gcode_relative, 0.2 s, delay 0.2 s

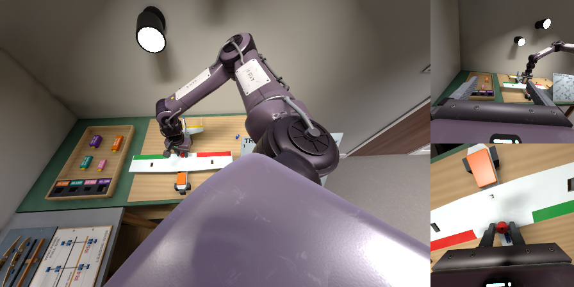R 453 -256 100, 0 0 -100, 89 45 0, 32. L 449 398 402, 48 -88 -7, -87 -48 11, 110. Base. Head -53 55. Camera 98 -56 728, 34 -46 -82, -80 -60 0

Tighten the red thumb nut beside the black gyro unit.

T1 G91 G1 X0.6 Y-0.2 Z-0.3 A0.0 B0.0 C-20.8 S11.0
